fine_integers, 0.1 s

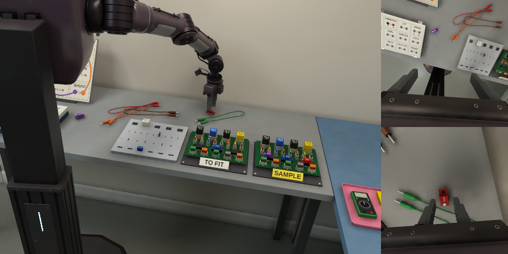R 509 -567 31, 0 0 -100, 87 -49 0, 36. L 304 -52 415, 0 0 -100, 0 -100 0, 110. Base. Camera -982 -421 824, 85 -3 -52, 0 -100 6
50933,-56731,3057,-27100,-15877,28,3565,30386,-5229,41472,-31388,1,30,11000,0,0,0

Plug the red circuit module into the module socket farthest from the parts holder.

50876,-56696,1730,-27106,-15880,27,3565,30380,-5235,41481,-31394,-1,44,11000,-9,-4,4
